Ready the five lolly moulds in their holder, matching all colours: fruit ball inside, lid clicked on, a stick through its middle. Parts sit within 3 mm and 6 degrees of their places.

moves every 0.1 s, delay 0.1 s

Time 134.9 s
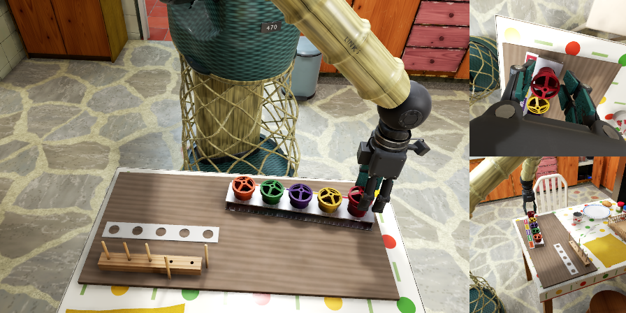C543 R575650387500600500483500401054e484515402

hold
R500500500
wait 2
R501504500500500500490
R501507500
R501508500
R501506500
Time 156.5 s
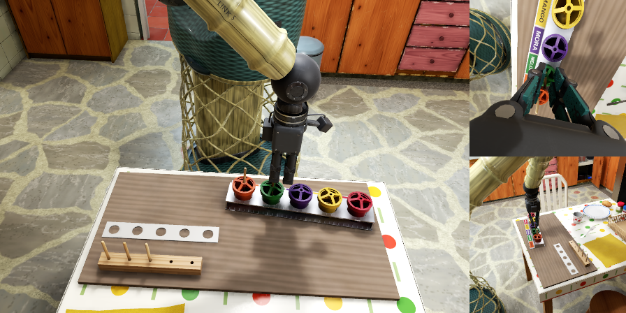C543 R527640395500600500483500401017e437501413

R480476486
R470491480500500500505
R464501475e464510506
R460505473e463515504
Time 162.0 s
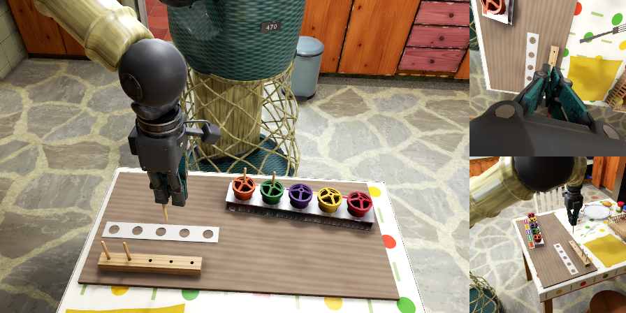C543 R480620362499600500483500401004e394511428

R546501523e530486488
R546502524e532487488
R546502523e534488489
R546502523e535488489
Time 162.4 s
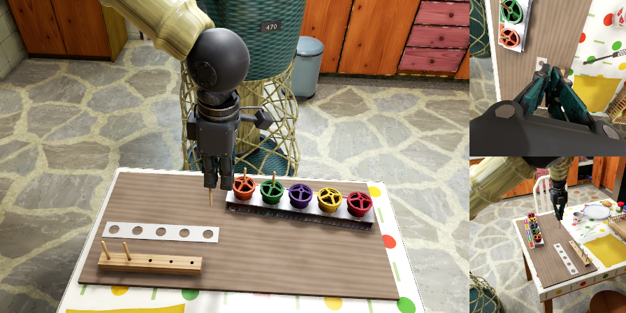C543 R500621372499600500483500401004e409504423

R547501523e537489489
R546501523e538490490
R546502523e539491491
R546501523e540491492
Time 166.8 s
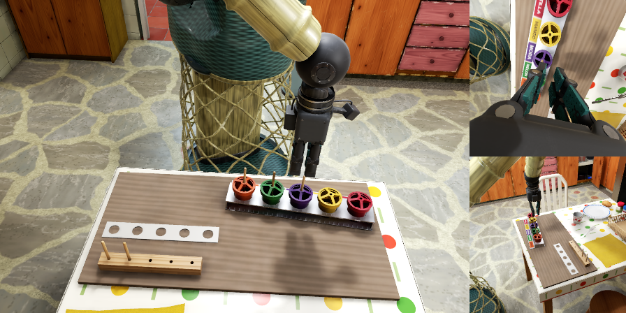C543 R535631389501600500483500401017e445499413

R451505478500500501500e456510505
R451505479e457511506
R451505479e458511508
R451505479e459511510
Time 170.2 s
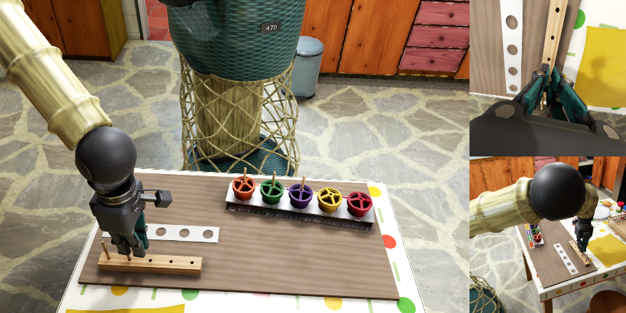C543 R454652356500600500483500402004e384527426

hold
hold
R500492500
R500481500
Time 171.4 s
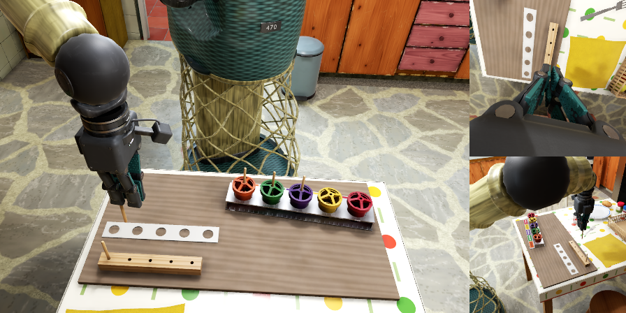C543 R460614358500600500483500402004e382513438

R543500514e526485487
R547504516e530485484
R549506517e532486484
R550506517e534488484
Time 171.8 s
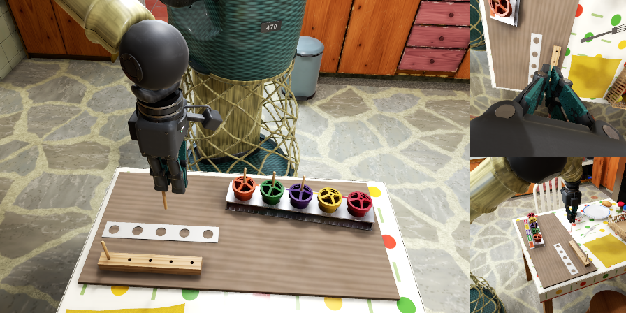C543 R480615364499600500483500402004e395506431

R550507517e535489484
R550506517e537489484
R549506517e537490485
R549506518e539491486
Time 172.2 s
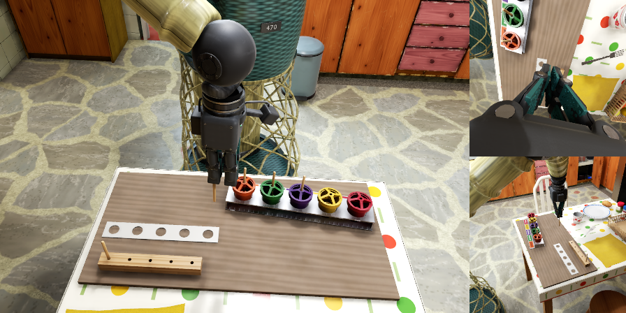C543 R502618371499600500483500402004e413501424

R549506518e541492486
R549506517e542493487
R550507516e543495488
R549507516
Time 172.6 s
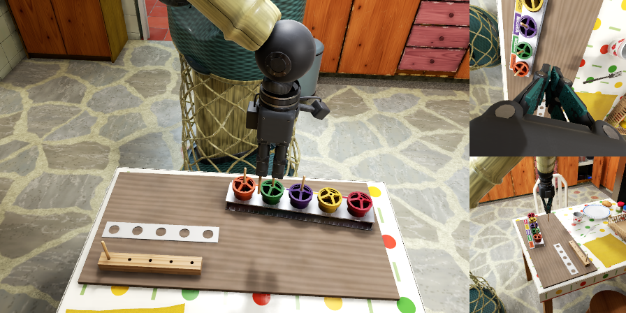C543 R524621378499600500483500402004e432497418

R548507517
R549507517e544499491
R549510517
R547512516
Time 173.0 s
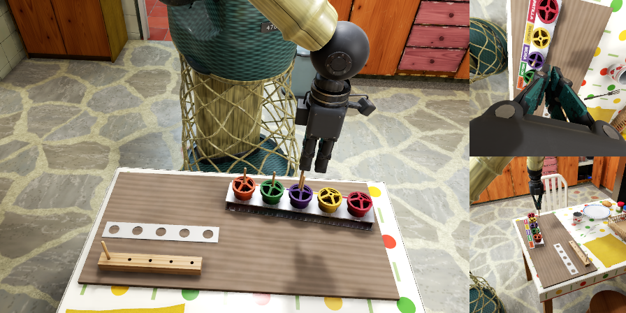C543 R545625385499600500483500402004e453496414

R541514514
R532516511e531509493
R519514506e517510493
R507512502e508506495
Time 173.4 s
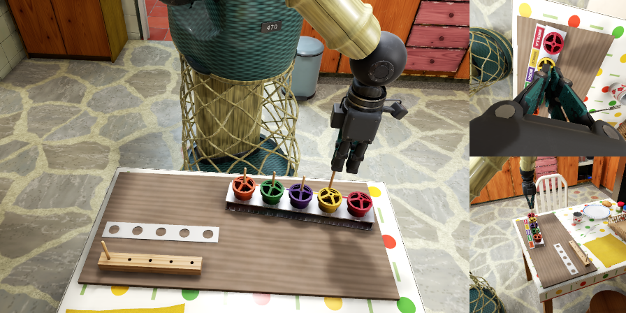C543 R560631390499600500482500402004e468499411

R501506500e502503497
R500502500e500501499
hold
hold
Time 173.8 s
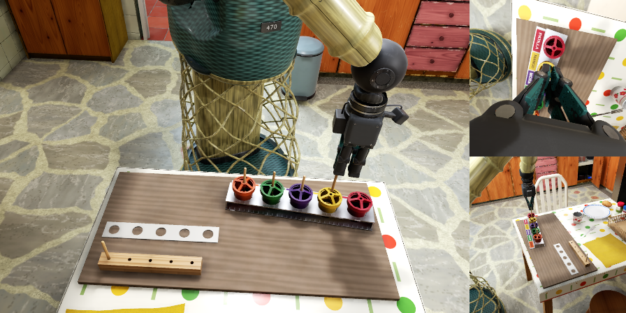C543 R560633390500600500483500402004e469500410

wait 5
R500500500
hold
hold
R500503500
R500505499
R500507499
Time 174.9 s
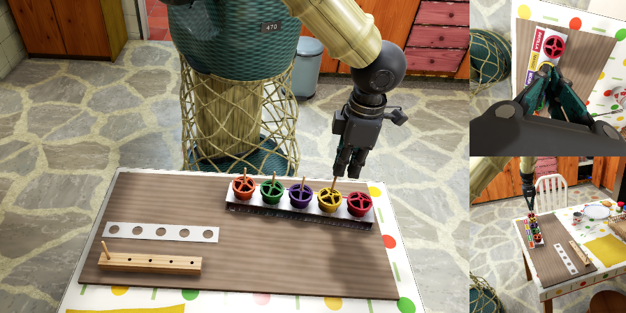C543 R560634390500600500483500402004e469500410

R500508500
R500513501
R500518501
R500518500
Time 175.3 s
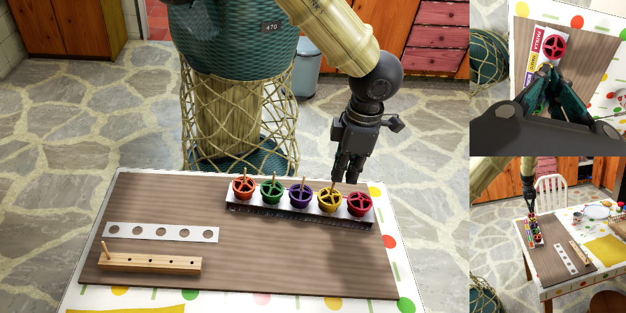C543 R560640390500600500483500402004e472502409

R500515500
R500510500
R500506500
hold
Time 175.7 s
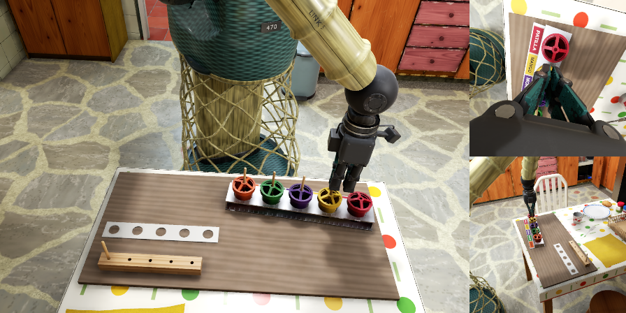C543 R560644389500600500483500402004e474504408

hold
hold
R501501500500499500511
hold
hold
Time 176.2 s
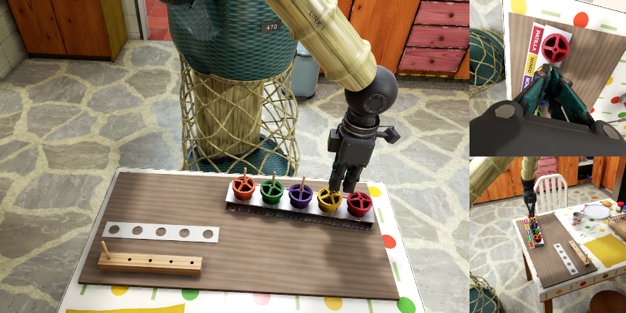C543 R560645389500600500483500401016e475505407

hold
R500499501
hold
hold
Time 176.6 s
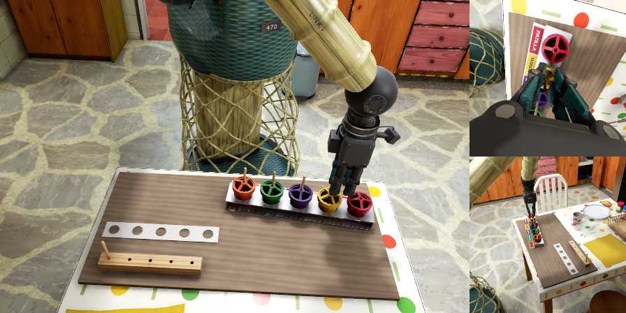C543 R560645390500600500483500401017e475504407

R500491500
R498480499
R492469498e477488507
R484465496
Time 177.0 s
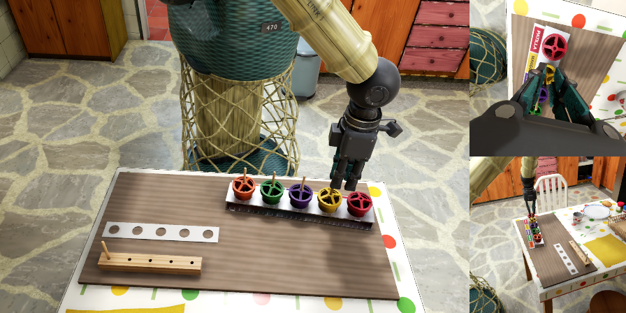C543 R558637389500600499483499401017e469501410

R470477491
R458493487501501500504e458498503
R452502484e455503501
R449504484500500500500e455504502
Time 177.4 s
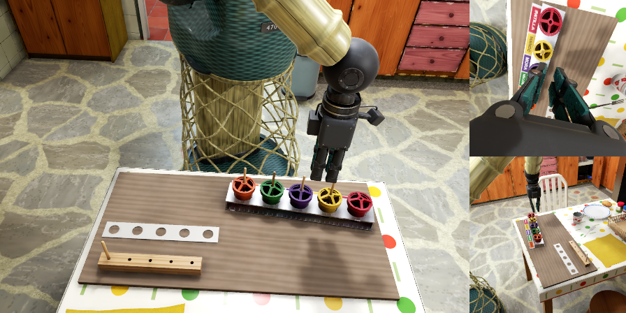C543 R542631384500600500483500402021e451499412

R448504484e455505504
R449504485e456506506
R449504484e457507507
R449504484e457507508
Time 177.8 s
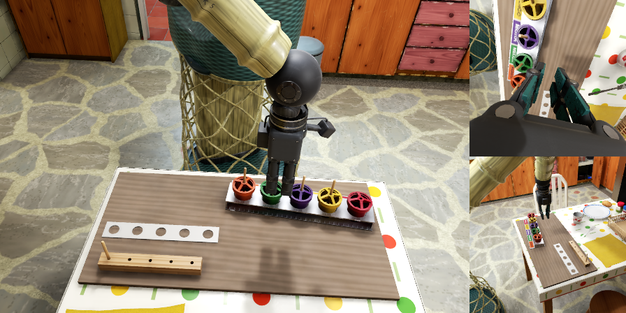C543 R518633377501600500483500401021e431502415

R449503484e458508509
R449503484e459510511
R449504484e460511512
R449504484e460512513
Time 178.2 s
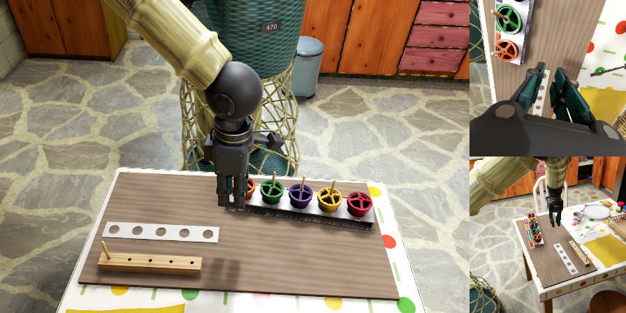C543 R495635371501600500483500401021e411506420

R449504484e462513514
R449504484e463513515
R449504484e465514515
R449503484e467515516
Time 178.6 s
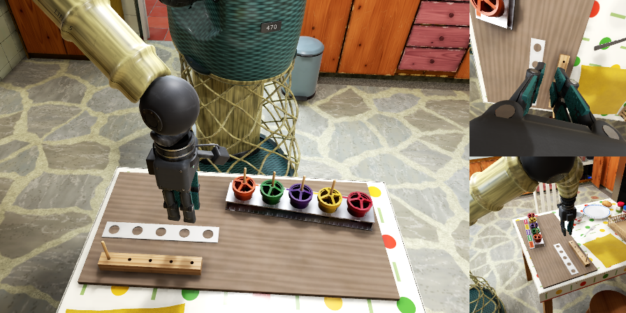C543 R472637364501600500483501401021e393513427

R450505484e469516515
R450505483e471516515
R455507485e475515513
R462508488e481513510
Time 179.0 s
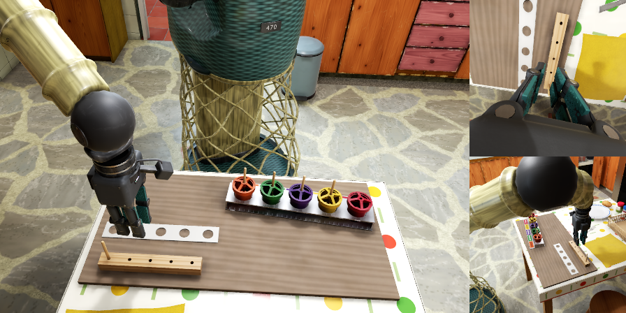C543 R450640358501600501483501401021e380521434

R476507492e491508504
R489507496e497505500
R497504498e500502498
R499501499
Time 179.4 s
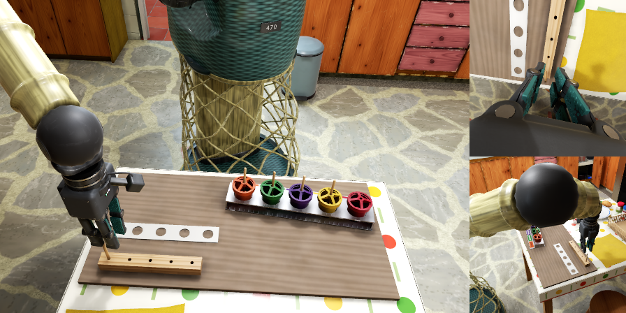C543 R443643356501600501483501401021e377524435

R500500500
hold
hold
hold
hold
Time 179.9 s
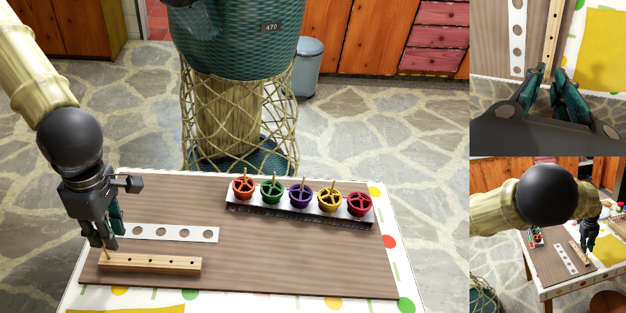C543 R443643356500600500483500401021e377524435

hold
hold
R501499501
hold
R501499500
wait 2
R500507501
R500515501
R500518500
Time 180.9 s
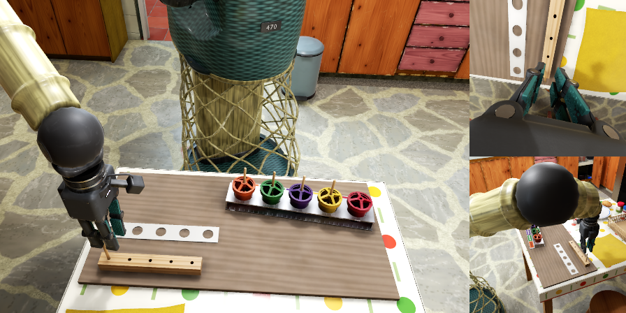C543 R443645356500600500483500401021e378525434

R501517500
R501511500e501506496
R500505501
hold
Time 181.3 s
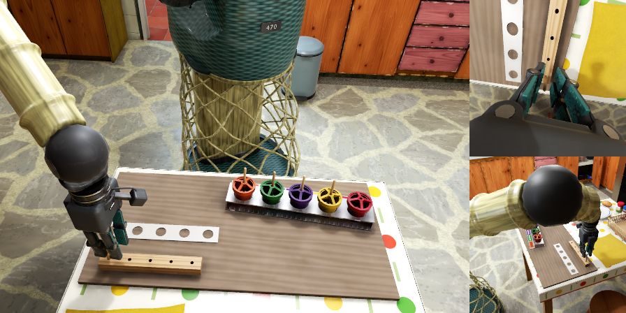C543 R443652356500600500483500401021e378527431

R501499500
R501499500500500500479
hold
hold
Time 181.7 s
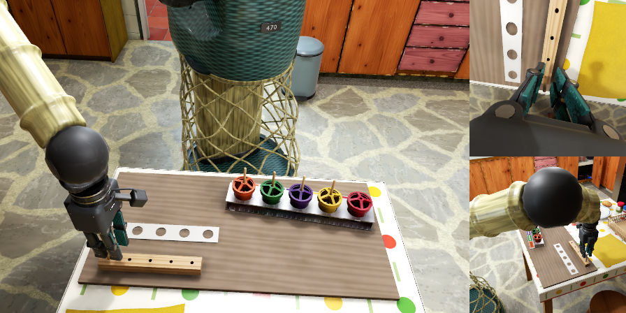C543 R443652356500600500483500401013e378527431

hold
hold
hold
R500491500
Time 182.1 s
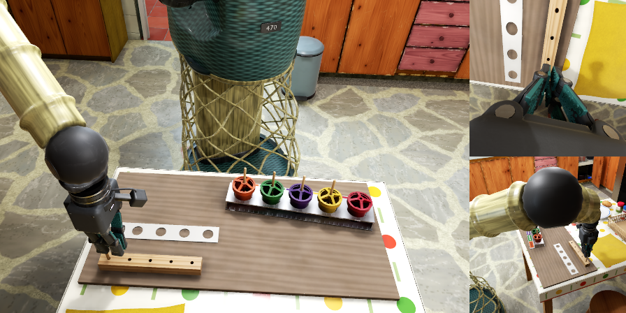C543 R443652356500600500483500401004e378527431

R501479500
R501463501e494488514
R502452501e493485518
R503446502500500501500e495483518
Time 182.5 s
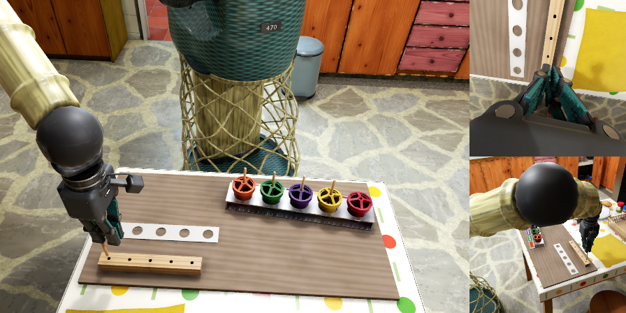C543 R444637356501600500483500401004e376522437

R505446502e498482516
R511449503e503480513
R519457505e508480508
R533476509e517481497
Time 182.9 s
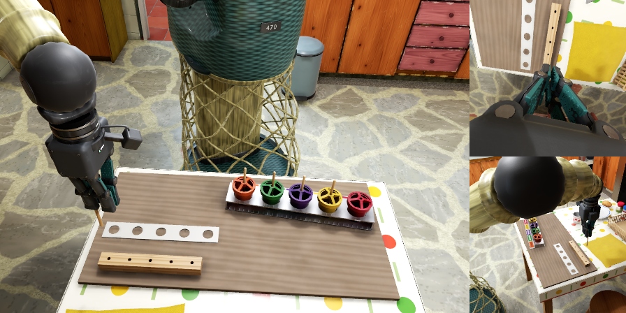C543 R448615357500600500483500401004e377514443

R545495512e525483487
R552505513e531484481
R553507513e533485480
R553507514e535486481
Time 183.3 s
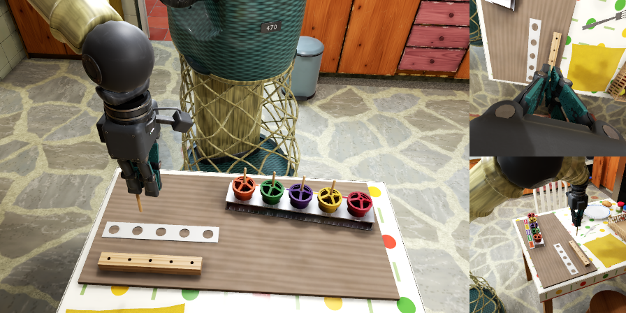C543 R470615362499600500483500401004e391506436

R554507514e536488481
R554507514e538489481
R554506514e540489482
R554506514e542490482
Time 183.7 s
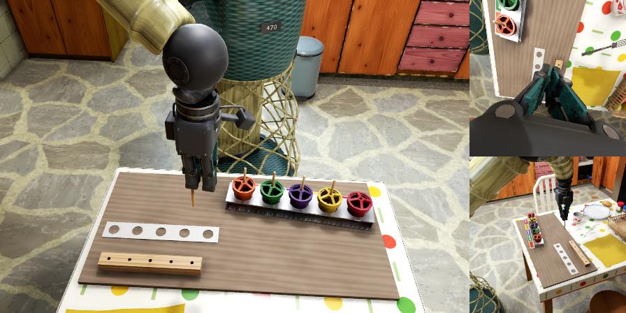C543 R493618368499600500483500401004e409500427

R554507513e543492483
R554507513e544494484
R554507514e545495485
R553506514e545496487
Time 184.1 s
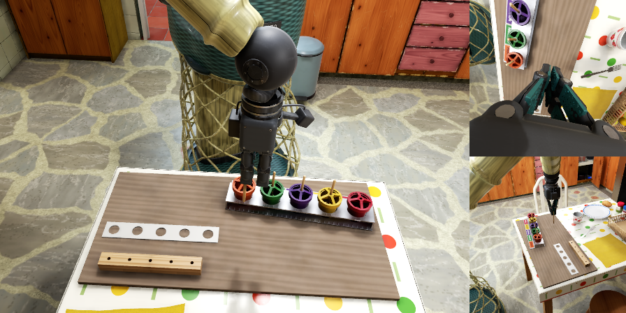C543 R517621373499600500483500401004e429496420

R554507514e547498488
R554507513
R554507513
R554507514e546503492
